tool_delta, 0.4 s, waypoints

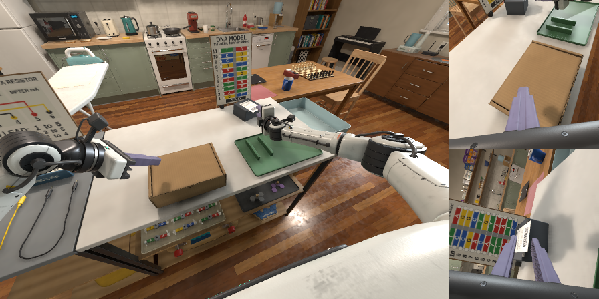R 182 424 697, -8 25 97, 17 96 -23, 30. L -225 374 314, 38 74 55, 83 0 -56, 0. Base. Head -17 46. Camera 520, 0 72 70, 100 0 0

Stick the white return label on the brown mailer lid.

R499502546500500500500 L500500500500500500501 B500500500 E500499
